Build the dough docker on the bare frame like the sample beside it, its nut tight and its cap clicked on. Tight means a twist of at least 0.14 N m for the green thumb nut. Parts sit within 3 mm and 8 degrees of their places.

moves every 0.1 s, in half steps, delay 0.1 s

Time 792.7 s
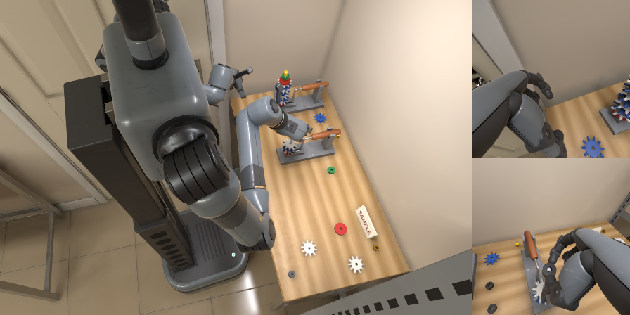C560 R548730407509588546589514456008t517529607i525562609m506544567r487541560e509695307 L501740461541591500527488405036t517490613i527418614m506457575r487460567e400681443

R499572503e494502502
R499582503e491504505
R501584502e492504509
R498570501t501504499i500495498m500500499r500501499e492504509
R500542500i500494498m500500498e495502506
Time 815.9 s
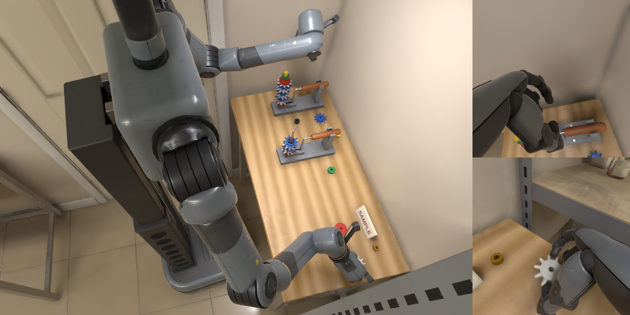C560 R598779304534591525547507412029t517515609i527578609m506544570r487540562e507683276 L563715479535593490546473415017t517477608i526431609m506456575r487460566e473691448

hold
R500496500t501507499i499493499m500500497r500501497
R494480508500498500500t501509499i499491498m500500497
R485464519500496500500m500500497
R470448539500490500500m500501498r500501499
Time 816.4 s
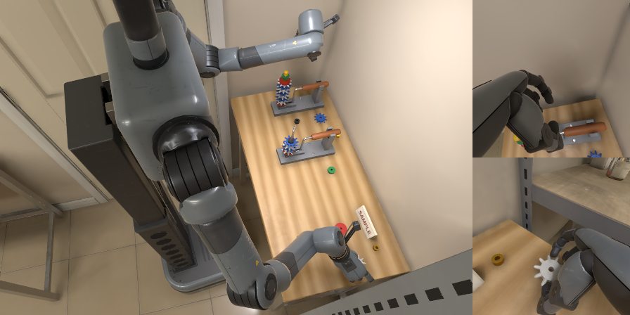C560 R598777304534591526547507412029t517515609i527578609m506544566r487541558e507683275 L563715479535593490546473415017t517477608i526431609m506456575r487460566e473691448

R457440556500484500500t502509498e485478465
R452440566500482500500e488478468
R448442569500480500500e488482476
R449446571500480500500e490486482
R449448571500480500500e491490486
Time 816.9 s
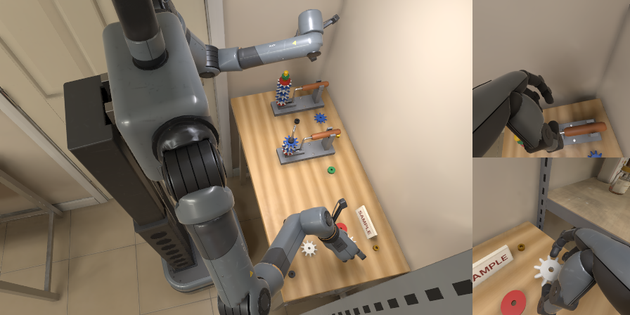C560 R587762319530591530559507419030t516515609i527578609m506545564r487542557e503678267 L563715479535593490546473415017t517477608i526431609m506456575r487460566e473691448

R450448573500480500500e495494491 L500500500
R449450571500480500500e496496495
R450450573502480499500e498500501
R448452573502480499500e501504504
R450450574500480500500
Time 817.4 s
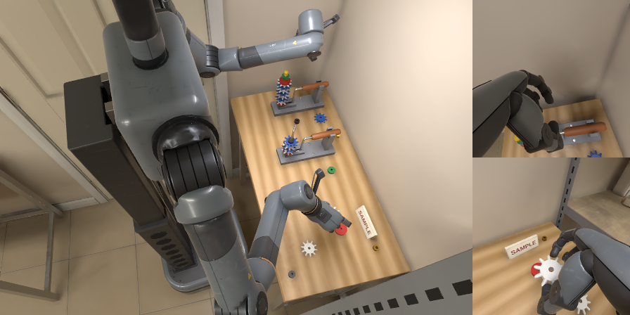C560 R573748339524591535573507432030t516515609i527578609m506545564r487542557e501676265 L563715479535593490546473415017t517477608i526431609m506456575r487460566e473691448

R452452574500480500500
R453454576500480500500e510516520
R451456578501478502500e515518527
R452456580501478502500e515522533
R456458581500480500500e517524541
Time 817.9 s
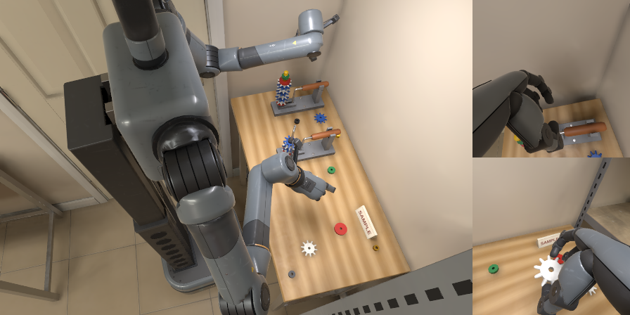C560 R559735360517591539585507447030t516515609i527578609m506545564r487542557e503680269 L563715479535593490546473415017t517477608i526431609m506456575r487460566e473691448

R459460584500480500500e520528550
R461464588500480500500e522528558
R466470592502480499500e525528566
R476478591502480499500e526524569
R487488578501486502500e522518564
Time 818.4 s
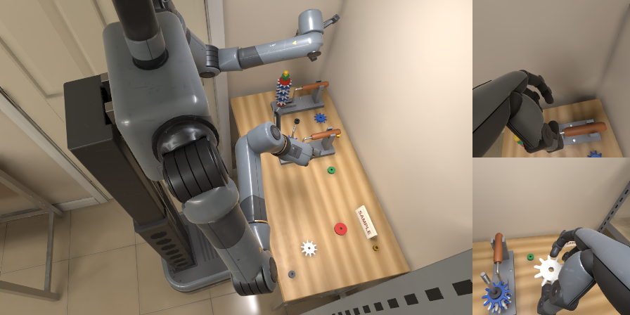C560 R549726381510591541592507462030t516515609i527578609m506545564r487542557e509688284 L563715479535593490546473415017t517477608i526431609m506456575r487460566e473691448

R497496556501492502500e516510550
R501500529
R501500508t503509498r500501499
hold
hold
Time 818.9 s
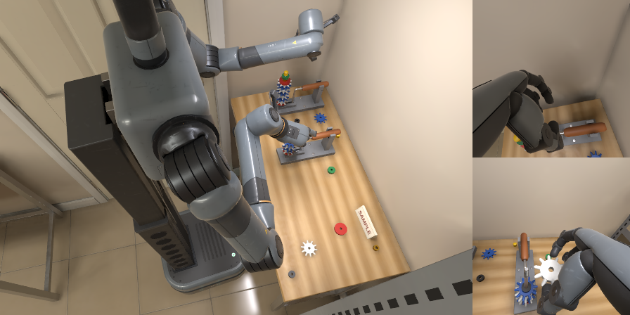C560 R546723397506591542595507471030t517515609i527578609m506545564r486542557e513691295 L563715479535593490546473415017t517477608i526431609m506456575r487460566e473691448

R506506538504500501500
R510510572508500504500
R507508556
R502506520
R500506500
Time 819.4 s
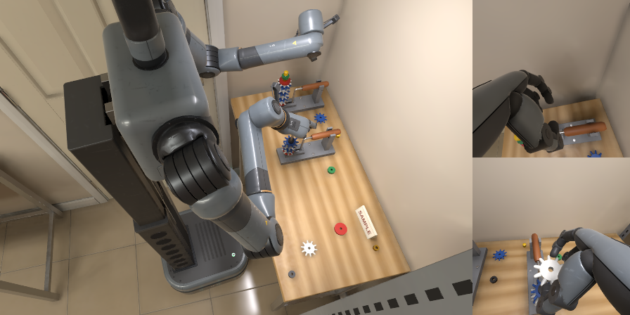C560 R548725407504589545595510471030t518515609i527578609m506545564r486543556e514692303 L563715479535593490546473415017t517477608i526431609m506456575r487460566e473691448

R498506494e506496498
R499506496
R500508500
R501512502
R501518502
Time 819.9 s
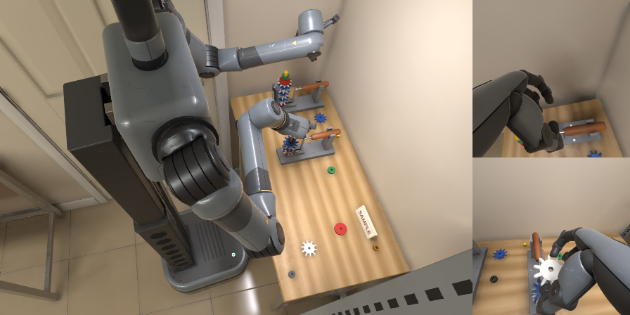C560 R548727407505589545595510471030t518515609i527578609m506545564r486543556e514692303 L563715478535593490545473415017t517477608i526431609m506456575r487460566e473691448

R500534500
R500554500
R498574501e492504502
R498584501e493504504
R501564502
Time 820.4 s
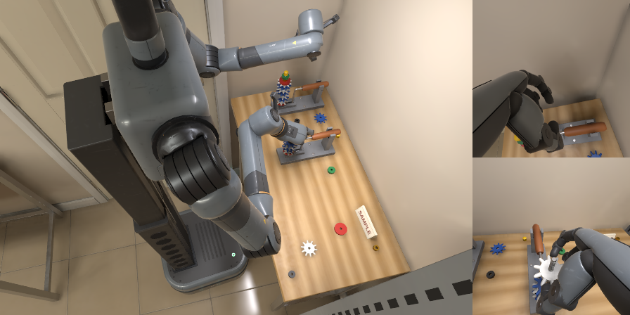C560 R548739407505589545595510471030t518515609i527578609m506545564r486543556e512693304 L563715479535593490546473415017t517477608i526431609m506456575r487460566e473691448

R498536501t501508499i499493498
R499516498t501503499i500497499
R499506498t500499501i500500501
R500502500t500498502i500502502
Ri500503503
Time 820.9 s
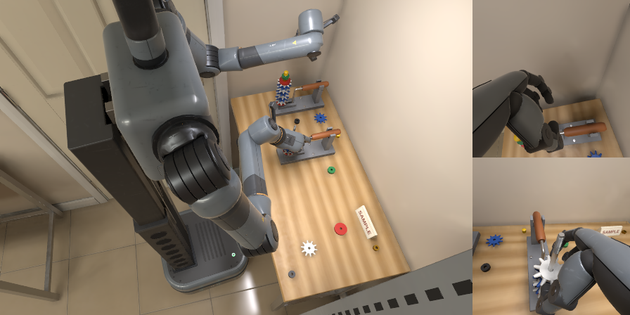C560 R548749408505589545595510471030t518515609i527578609m506545564r486543556e511694305 L563715479535593490546473415017t517477608i526431609m506456575r487460566e473691448

Rt499497503i500503504m500499503r500499503
Ri500502503m500500506r500498506
R499496496i500501502m500500506r500498507
R496482480t500499501m500500506r500499506
R500470460t500503496i500498496m500499506r500499505
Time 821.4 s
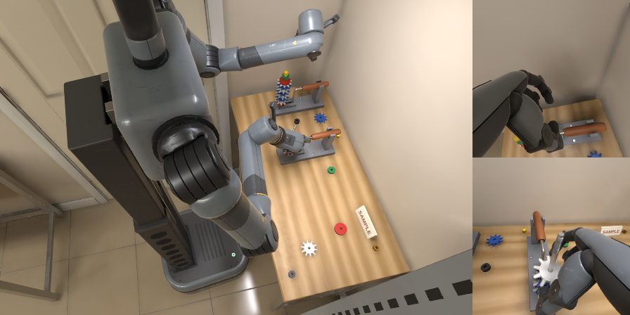C560 R548749408505589545595510471035t517511612i527581614m506544568r487541560e511694304 L563715479535593490546473415017t517477608i526431609m506456575r487460566e473691448

R518476438t500509495i499492495e507482441
R540490422t500506498i500499500e511474429
R556500413500502500500t500502500i500498500m500500499r500500499e511468427
R563504413499504503500t500502499i500500498m500501500r500500501e507464431
R562504411t500501498i499493497r500500501e506460433
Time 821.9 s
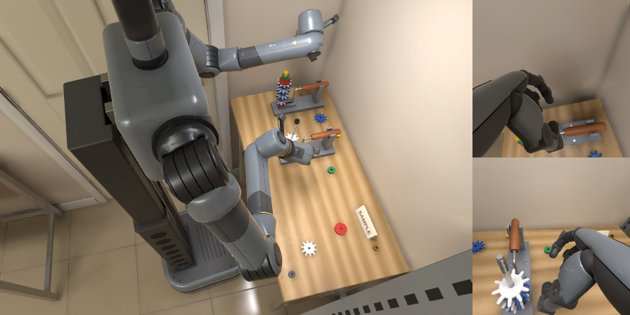C560 R555744390505589545595510470027t517517610i527578612m506544574r487540566e512688288 L563715479535593490545473415017t517477608i526431609m506456575r487460566e473691448

R557506409498502501500i500498498m500500501r500500501e502458434
R551508404500504500500t500504499i500496499e498454435
R546510401500504500500t500502499e493452439
R537510398498504501500t500505499i499494498m500500497r500500497e488452441
R530510394t500502500i500498500m500499500r500501500e484450442
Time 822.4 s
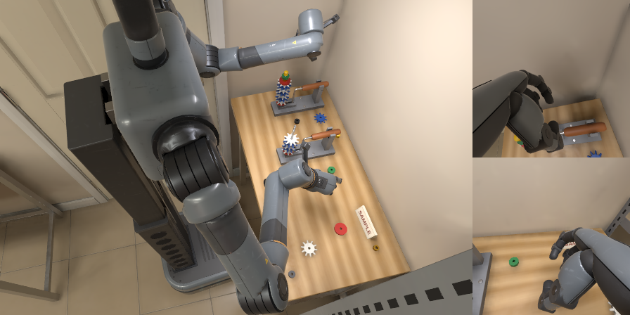C560 R570746364505589544594510468021t517521607i526572609m506544575r487540567e512676270 L563715479535593490545473415017t517477608i526431609m506456575r487460566e473691448

R517512396500504500500i500497500m500500499r500500499e478448444
R508514393500504500500t500499501i500501501m500500502r500500501
R495514392498504501500t500499500
R483516394r500500501
R472518398501504502500e463450461
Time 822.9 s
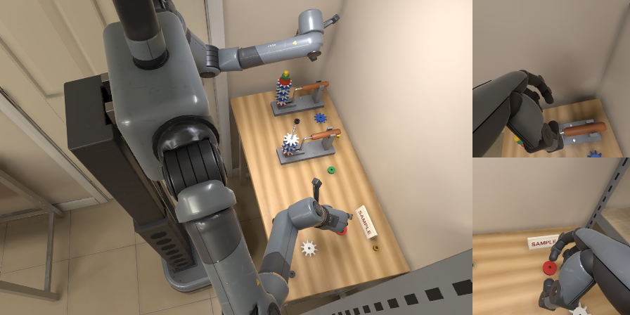C560 R574749335506590543593511464018t517522608i526570609m506544575r487540566e505662256 L563715479535593490545473415017t517477608i526431609m506456575r487460566e473691448

R462520399501504502500e459450465
R451522404498502501500e453460471
R443526411498504501500
R437528419e421492483
R432534425500502500500e395514493
